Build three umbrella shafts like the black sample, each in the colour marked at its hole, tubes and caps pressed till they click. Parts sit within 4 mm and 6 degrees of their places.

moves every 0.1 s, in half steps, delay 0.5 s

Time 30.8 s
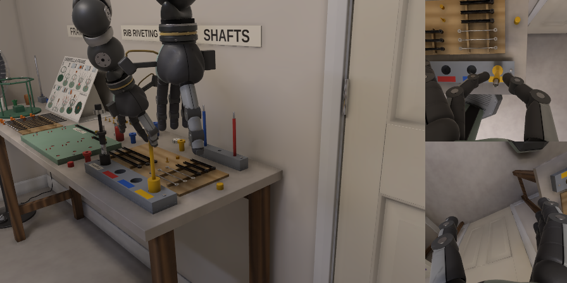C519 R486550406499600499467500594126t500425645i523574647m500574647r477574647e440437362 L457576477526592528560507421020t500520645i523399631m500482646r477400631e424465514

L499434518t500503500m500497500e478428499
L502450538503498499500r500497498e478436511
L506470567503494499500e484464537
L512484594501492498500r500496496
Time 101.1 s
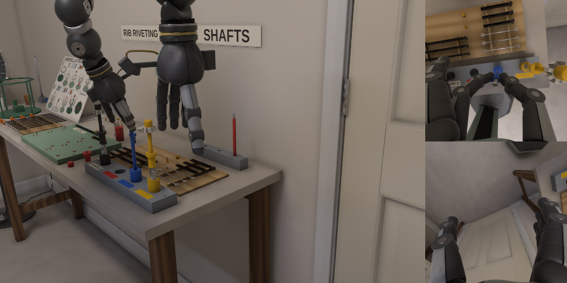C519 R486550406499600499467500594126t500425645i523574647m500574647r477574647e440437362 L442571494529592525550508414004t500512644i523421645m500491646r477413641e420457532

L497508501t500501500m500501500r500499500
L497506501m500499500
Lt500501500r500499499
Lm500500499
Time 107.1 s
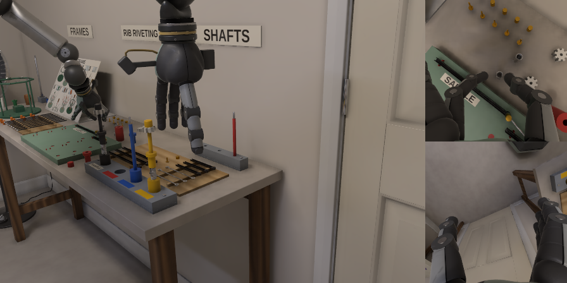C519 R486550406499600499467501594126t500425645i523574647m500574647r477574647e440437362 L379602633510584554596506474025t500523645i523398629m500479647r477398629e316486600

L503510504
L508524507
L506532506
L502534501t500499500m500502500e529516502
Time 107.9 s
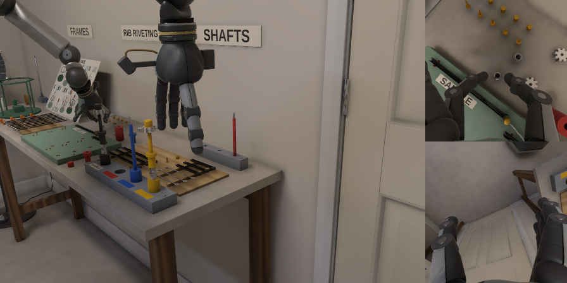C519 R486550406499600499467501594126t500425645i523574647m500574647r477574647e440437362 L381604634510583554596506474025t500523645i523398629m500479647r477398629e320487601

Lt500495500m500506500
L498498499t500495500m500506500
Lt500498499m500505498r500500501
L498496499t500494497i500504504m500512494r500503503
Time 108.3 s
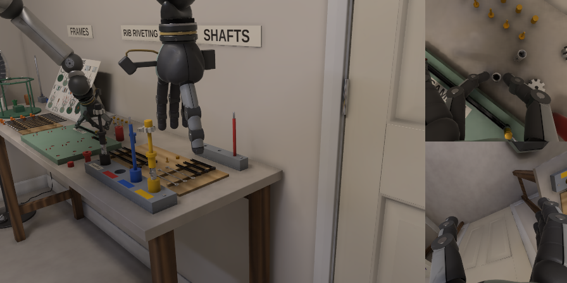C519 R486550406499600499467501594126t500425645i523574647m500574647r477574647e440437362 L381611634510584554596506474019t500520645i523398629m500483647r477398629e324489601

L499478497t500490495i500506505m500518491r500506505
L501456494500502500500t500489495i500506505r500506505
L509430484500506500500t500488495i500506505r500506505
L517414473500508500500i500506505r500506505
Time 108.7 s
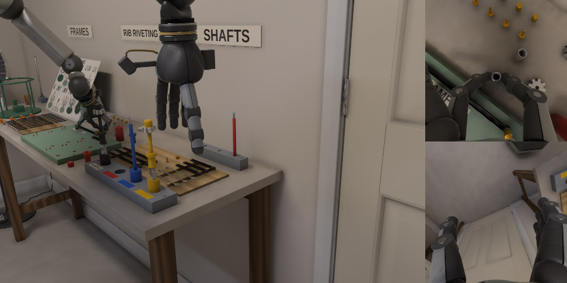C519 R486550406499600499467501594126t500425645i523574647m500574647r477574647e440437362 L381612634510584554596506474011t500516645i523398629m500486648r477398629e325490601

L530410459500510500500i500507505r500507505
L538418448502510501500i500506504r500507505
L547428439502512501500
L550436434500512500500i500505503r500506503
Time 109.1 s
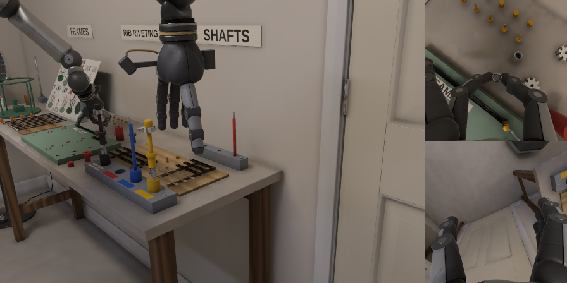C519 R486550406499600499467501594126t500425645i523574647m500574647r477574647e440437362 L382604633511584554596506472009t500516644i523404634m500488646r477403634e319487600

L553440429500512500500
L550444427500512500500i500505503r500503502
L552450424500514500500r500505503
L550454423499514502500e584490510
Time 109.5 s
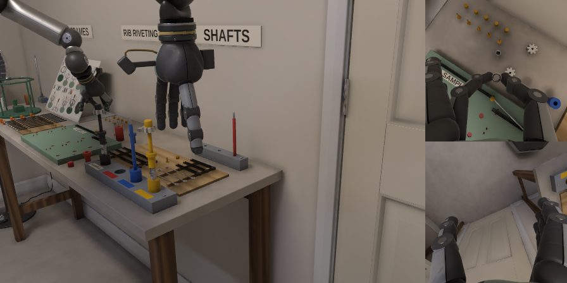C519 R486550406499600499467501594126t500425645i523574647m500574647r477574647e440437362 L389587624514583553594506465009t500515644i523410639m500488646r477410639e315485599

L546460425501514503500i500502501r500502501e592486508
L542466429502512501500e590480502
Re503502504 L542470425500514500500r500500499e599456495
L546468418498514499500e613430485
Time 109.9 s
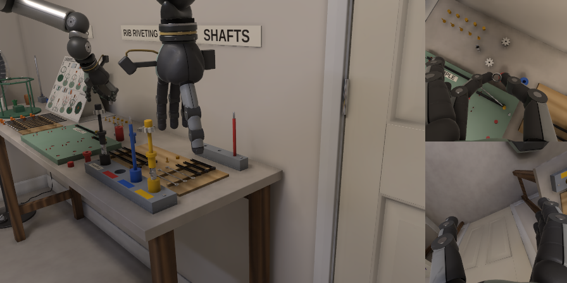C519 R486550406499600499467501594126t500425645i523574647m500574647r477574647e440437362 L402574607521584551589505455009t500515644i523415642m500488646r477415642e326484602

L543462414500514500500i500502501r500502501e620418473
L544460408502516501500r500503502e626418458
L540470403499516502500e624424441
L540472403499516502500e616412427
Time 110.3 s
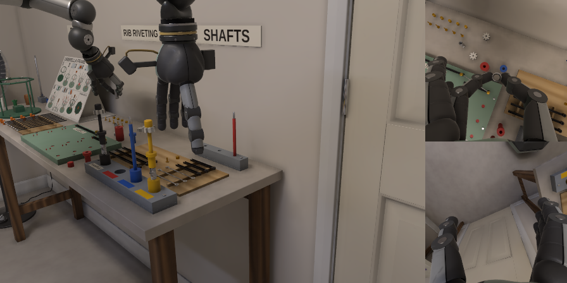C519 R486550406499600499467501594126t500425645i523574647m500574647r477574647e440437362 L412567591526584549584506446009t500515644i523417643m500488646r477418644e345479603

L537474404500516500500e610408410
L533476404500516500500i500501500r500499499e594426406
L528478404499516502500e579440404
L528480401499516502500e570448399
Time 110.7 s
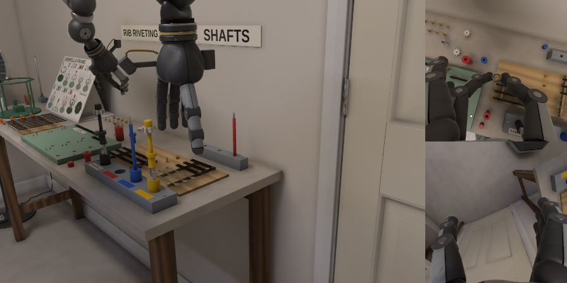C519 R486550406499600499467501594126t500425645i523574647m500574647r477574647e440437362 L422559572531583546577506437009t500515644i523419644m500488646r477421645e372462594

L528482401500514500500i500502501r500501500e562462406
L524486399498514499500e550462397
L522488398498514499500e541466397
L520488399500514500500e537484409
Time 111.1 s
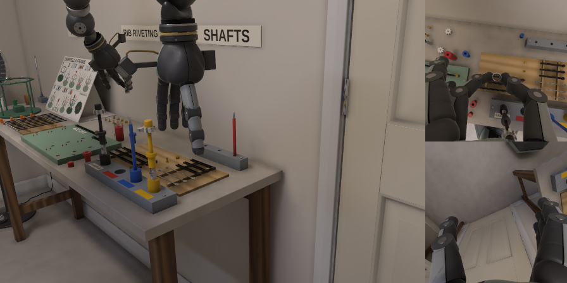C519 R486550406499600499467500594126t500425645i523574647m500574647r477574647e440437362 L430554551536583542569507428009t500515644i523420644m500488646r477421645e393445573

L517492400500514500500e533494416
L515498399500512500500e525484397
L513504399500512500500e519490396
L510512400498510499500e520508410
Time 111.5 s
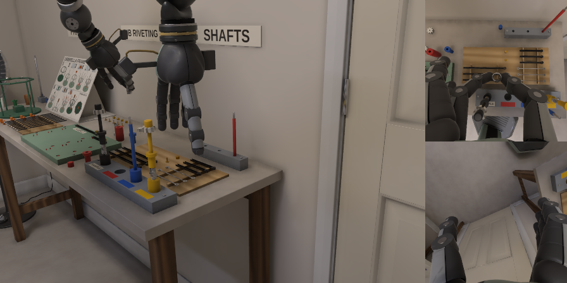C519 R486550406499600499467500594126t500425645i523574647m500574647r477574647e440437362 L436551529540583538561506421009t500515644i523421645m500488646r477422645e405436550

L506520419498508499500
L505528450500506500500
L502526476498504499500
hold
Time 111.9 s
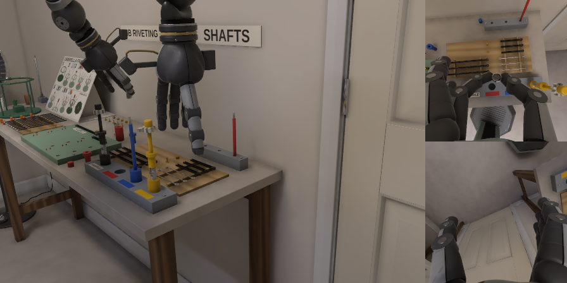C519 R486550406499600499467500594126t500425645i523574647m500574647r477574647e440437362 L440551510543583535555507417009t500515644i523422645m500488646r477422645e410434533

L497500501
hold
L496498500
L490500497
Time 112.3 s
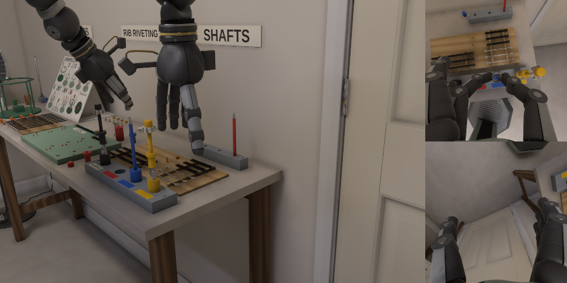C519 R486550406499600499467500594126t500425645i523574647m500574647r477574647e440437362 L442556494545583532550506414009t500515644i523422645m500488646r477422645e415439516

L482500495
L474498493
L471498491
L476498494
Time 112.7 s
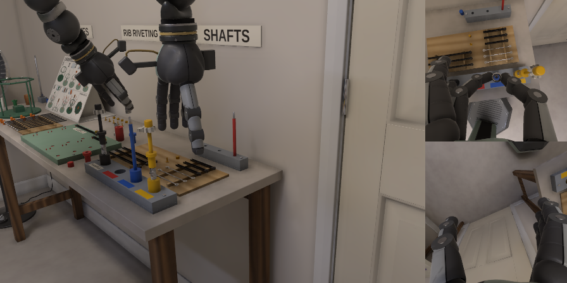C519 R486550406499600499466500594126t500425645i523574647m500574647r477574647e440437362 L442556494545584531550506413009t500515644i523422645m500488646r477422645e415439516

L488500498
L496500500502500501500
hold
hold
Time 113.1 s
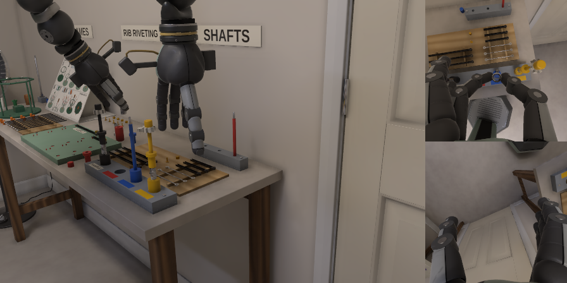C519 R486550406499600499467500594126t500425645i523574647m500574647r477574647e440437362 L438556492545583531550506413009t500515644i523422645m500488646r477422645e415439513

L499498502
L503498504
L506498506
L508498507
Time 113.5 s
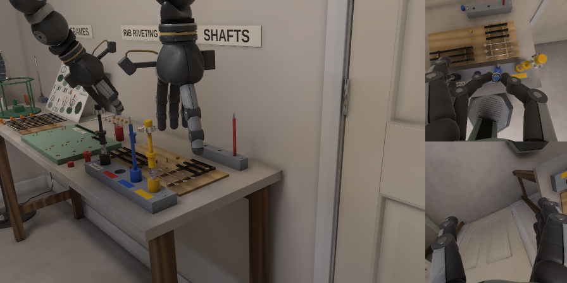C519 R486550406499600499467500594126t500425645i523574647m500574647r477574647e440437362 L436557491545583532550507413009t500515644i523422645m500488646r477422645e415439512

L508500507
L508500507
L506500506
L506498506
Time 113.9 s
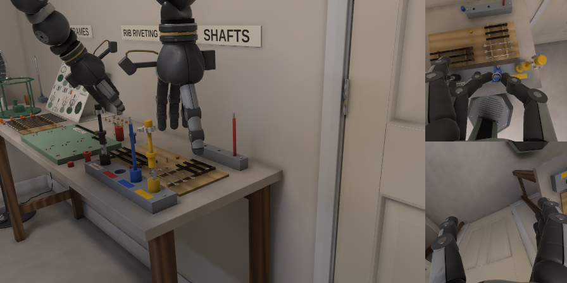C519 R486550406499600499467500594126t500425645i523574647m500574647r477574647e440437362 L437557491545583532550507413009t500515644i523422645m500488646r477422645e415439512

L508498507
L508500507
L506502506
L503504504
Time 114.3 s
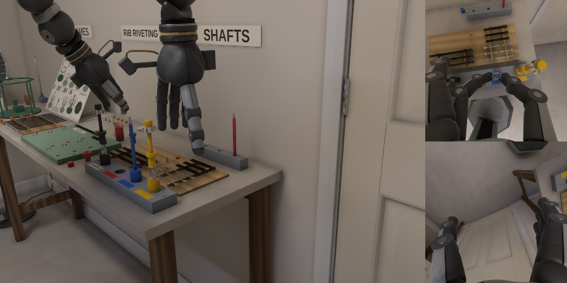C519 R486550406499600499467500594126t500425645i523574647m500574647r477574647e440437362 L439557493545583532550507413009t500515644i523422645m500488646r477422645e415439514

L501508503
L499510502
L497508501
L496508503
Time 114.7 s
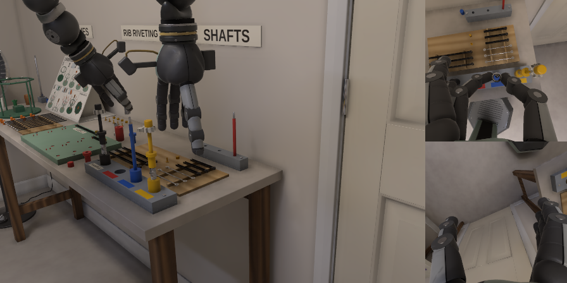C519 R486550406499600499467500594126t500425645i523574647m500574647r477574647e440437362 L442557494545584532550507413009t500515644i523422645m500488646r477422645e415439516

L496510503
L497510501
L497510501
L497510501
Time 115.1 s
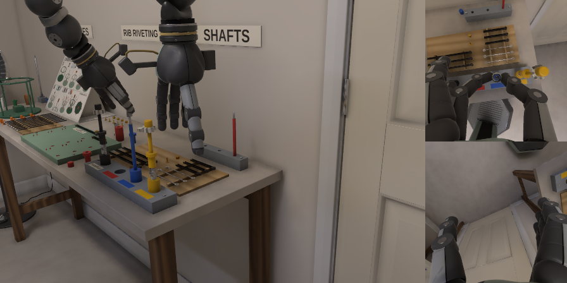C519 R486550406499600499467500594126t500425645i523574647m500574647r477574647e440437362 L442559494545583532550507413009t500515644i523422645m500488646r477422645e416441516

L497510501
L497510501
L496510503
L496510503
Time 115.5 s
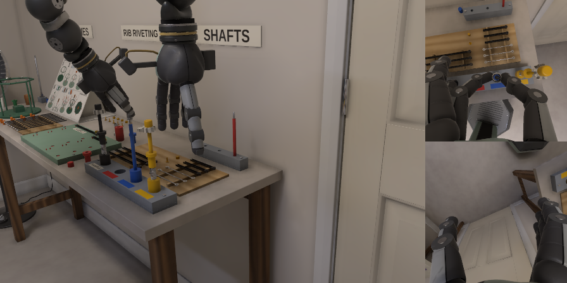C519 R486550406499600499467500594126t500425645i523574647m500574647r477574647e440437362 L442561494545583532550507413009t500515644i523422645m500488646r477422645e417443515

L497506501
hold
hold
hold
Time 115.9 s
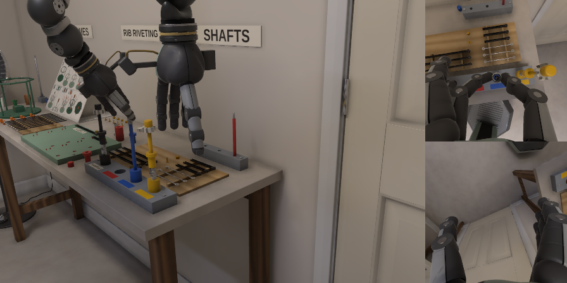C519 R486550406499600499467500594126t500425645i523574647m500574647r477574647e440437362 L442564494545583532550507413009t500515644i523422645m500488646r477422645e418445514

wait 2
L494500503
hold
L495498504
L496498503
hold
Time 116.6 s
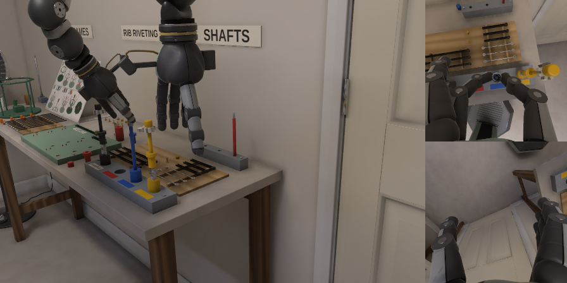C519 R486550406499600499467500594126t500425645i523574647m500574647r477574647e440437362 L442565494545583532550507413009t500515644i523422645m500488646r477422645e418446514

hold
L497500501
L497514501
L497530501
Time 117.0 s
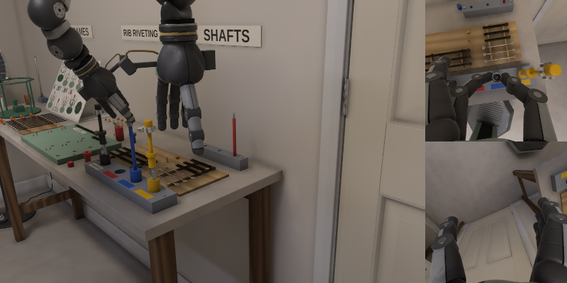C519 R486550406499600499467500594126t500425645i523574647m500574647r477574647e440437362 L442565495545583532550507413009t500515644i523422645m500488646r477422645e418446514

L497548501e521556503
L499560502e525570509
L497568501498500499500e521576503
L497570501e518584508
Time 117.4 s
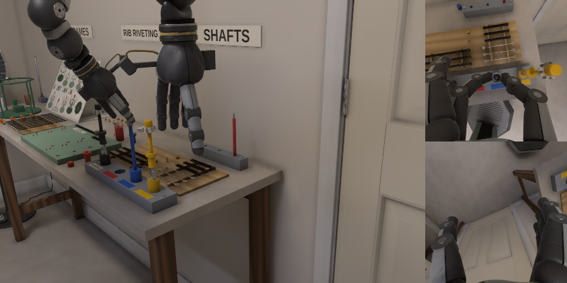C519 R486550406499600499467500594126t500425645i523574647m500574647r477574647e440437362 L442567495545583532550507413009t500515644i523422645m500488646r477422645e419447514

L497570501e514580508
L496566503t500490496m500512495e510576508
L496552503t500497499m500504499e506562510
L497536501t500501500m500499500e505548512
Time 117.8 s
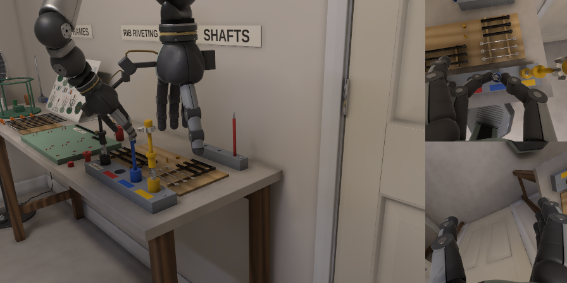C519 R486550406499600499467500594126t500425645i523574647m500574647r477574647e440437362 L442577495545584532550507413009t500515644i523422645m500488646r477422645e422456514

L497518501e502530513
Lt500501500m500500499e503512506
Lt500501500
Lt500503500m500498500
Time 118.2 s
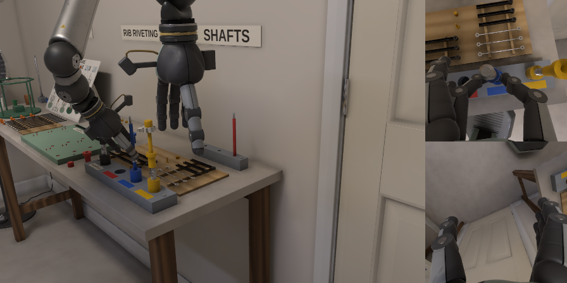C519 R486550406499600499467500594126t500425645i523574647m500574647r477574647e440437362 L442592494545584532550506413010t500515644i523422645m500488646r477422645e425473515

Lt500506500i500492496m500494500r500492496
L497496501t500506500i500486492m500494500r500486492
L497478501t500503500i500483489r500486492
L496456503i500484489m500498500r500487491
